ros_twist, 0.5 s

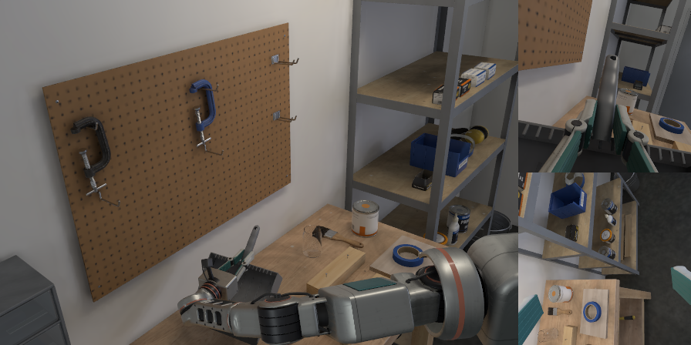R 427 -288 651, 68 0 -73, -45 -79 -42, 144. L 458 719 246, 83 -56 2, -56 -83 1, 21. Camera -839 732 1176, 89 -5 -44, -7 -100 -4

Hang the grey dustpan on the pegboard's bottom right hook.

right_twist: {linear: {x: 0.000, y: 0.000, z: 0.000}, angular: {x: 0.00, y: 0.00, z: 0.00}}
right_gripper: {position: 0.144}
left_twist: {linear: {x: 0.105, y: -0.124, z: 0.164}, angular: {x: 0.00, y: 0.03, z: 0.56}}
left_gripper: {position: 0.000}
